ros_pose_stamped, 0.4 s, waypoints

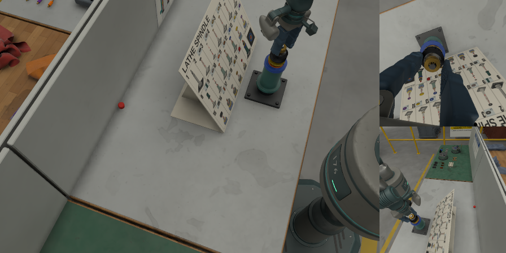R 319 -396 254, 10 8 -99, 80 58 13, 44. Base. Camera 591 341 1116, 1 -46 -89, -100 -2 1
pose: {position: {x: 0.3185, y: -0.3960, z: 0.2544}, orientation: {x: 0.453, y: 0.889, z: 0.058, w: 0.025}}
gripper: {position: 0.0436}
base: {forward: 0.0000, left: 0.0000, turn_left: 0.000}

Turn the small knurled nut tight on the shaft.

pose: {position: {x: 0.3022, y: -0.3874, z: 0.2546}, orientation: {x: 0.015, y: 0.998, z: 0.067, w: -0.002}}
base: {forward: 0.0001, left: -0.0002, turn_left: 0.000}
